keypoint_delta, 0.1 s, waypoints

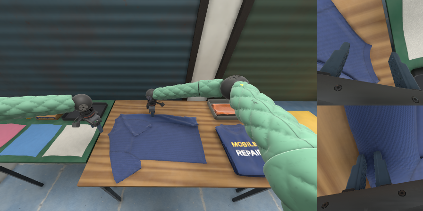R -49 699 666, 0 100 0, -3 0 -100, 14. L -382 574 430, 0 100 0, -87 0 50, 66. Base. Head 0 41. Camera 1516, 0 67 75, 100 0 0

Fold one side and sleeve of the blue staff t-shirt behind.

R503480499499501501499501501 L500500499 B500500500 E500500
